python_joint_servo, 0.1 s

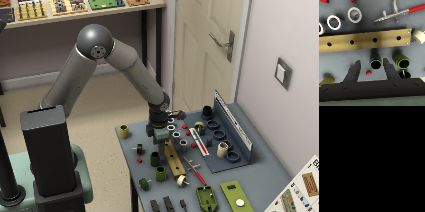R joints 109 24 20 129 -16 29 14, 32 -386 77, 0 0 -100, -100 0 0, 54. Torso joints 513. Base. Camera -1084 -27 1241, 74 -24 -63, -30 -95 1
arm.servo_j([1.897, 0.416, 0.346, 2.252, -0.282, 0.508, 0.239])
arm.gripper.move(0.054)
torso.move(0.513)
base.move(0.000, 0.000, 0.000)

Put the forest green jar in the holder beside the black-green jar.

arm.servo_j([1.923, 0.394, 0.342, 2.297, -0.276, 0.489, 0.210])
